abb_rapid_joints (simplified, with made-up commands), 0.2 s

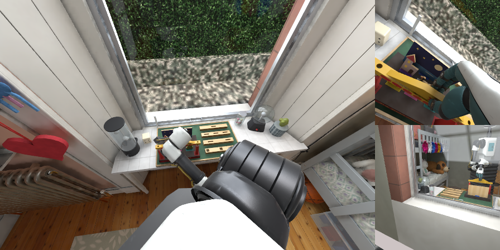R joints -10 6 123 -18 -84 39, 366 -331 925, 0 0 -100, 77 -64 0, 10, tips 15 34 124, 23 59 126, 7 59 125, -10 42 57, -21 42 52. Torso joints 444. Base. Head -47 49. Camera 55 -80 1547, 44 -47 -76, -73 -68 0
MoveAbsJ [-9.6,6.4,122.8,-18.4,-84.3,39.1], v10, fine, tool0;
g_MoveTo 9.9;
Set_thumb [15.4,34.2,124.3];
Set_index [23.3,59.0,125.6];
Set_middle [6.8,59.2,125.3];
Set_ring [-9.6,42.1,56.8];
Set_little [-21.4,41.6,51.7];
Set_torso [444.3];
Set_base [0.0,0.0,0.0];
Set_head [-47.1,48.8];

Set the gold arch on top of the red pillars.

MoveAbsJ [-10.2,6.7,122.4,-18.0,-83.1,39.6], v30, fine, tool0;
g_MoveTo 0.0;
Set_thumb [17.0,43.1,121.6];
Set_index [22.4,53.8,123.8];
Set_middle [6.4,55.7,123.9];
Set_ring [-9.8,41.6,57.3];
Set_little [-21.1,41.6,51.7];
Set_base [-0.1,0.1,0.0];
Set_head [-47.0,48.8];
